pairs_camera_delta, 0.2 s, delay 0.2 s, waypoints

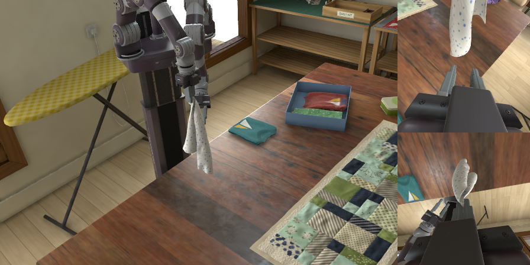R -33 -138 1614, 9 83 55, -69 45 -56, 4. L 4 -52 1867, -4 96 -27, -99 0 15, 34. Base. Camera 1214, -9 -82 -56

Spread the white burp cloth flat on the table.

R: position x=+0 y=+0 z=+1 rotation rx=-0.2 ry=-0.7 rz=-0.6 grip=-4 | L: position x=+0 y=+2 z=+0 rotation rx=+0.2 ry=+0.2 rz=-0.1 | base forward=+0 left=+0 turn_left=+0.0
